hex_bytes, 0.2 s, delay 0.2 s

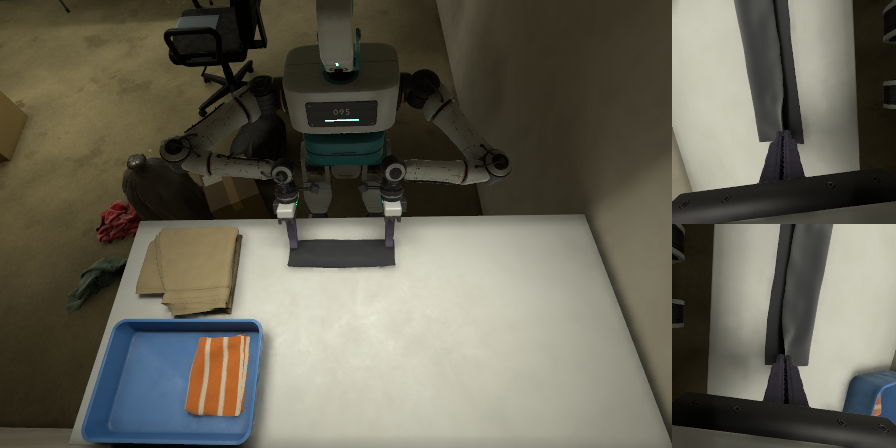R -191 1017 487, 0 89 -46, -2 -46 -89, 2. L 117 1017 485, -1 89 -46, 1 46 89, 2. Base. Camera 1869, -5 88 48, 100 5 0

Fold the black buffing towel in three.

80A7F1804800800800FD97FD811812800800800FFF800800800
